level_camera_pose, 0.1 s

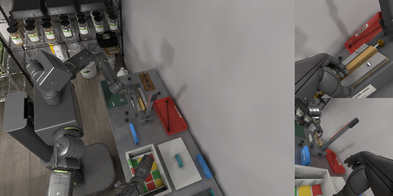R 41 937 267, 17 89 42, 34 -45 83, 81, tips 13 -11 103, 18 89 104, 3 89 105, -11 90 102, -24 88 86. L -17 1048 768, 15 99 5, -92 16 -37, 26, tips 12 -19 105, 21 -57 106, 5 -59 106, -8 -36 47, -18 -35 43. Base. Camera 1978, 5 80 59, 100 -7 0
R510734317517589542534455583081t500500500i500500500m500500500r500500500l500500500 L496762442515599505408516463026t500500500i500500500m500500500r500500500l500500500 B500500500

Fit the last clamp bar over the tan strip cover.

L497754445515599505408516463028i500499500m500498500r500501500l501501501
